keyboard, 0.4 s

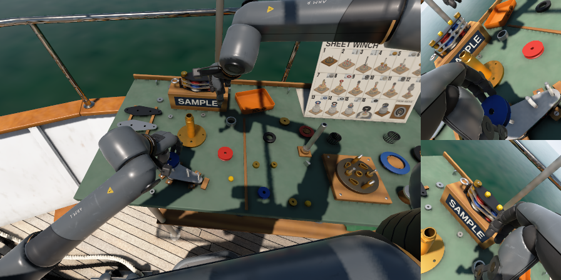R 23 399 469, 0 100 0, -18 0 98, 47, tips 17 14 124, 26 78 125, 6 78 125, -13 40 66. L -123 510 299, -2 100 -1, -36 -2 -93, 48, tips 17 -14 124, 26 -78 125, 6 -79 125, -13 -42 57. Base. Head -10 54. Camera 609, 0 81 59, 100 0 0

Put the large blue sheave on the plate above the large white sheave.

L> f6 s2 x15
